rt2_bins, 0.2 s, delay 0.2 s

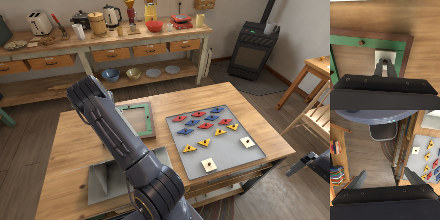R 377 2 399, 0 0 -100, 0 100 0, 110. L 23 711 70, 0 -1 -100, -95 31 0, 12. Base. Head 62 46. Camera 9 72 803, 33 61 -72, 88 -47 0

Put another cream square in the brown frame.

0 128 128 128 128 128 128 0 128 128 123 128 128 128 237 128 128 128 128 128
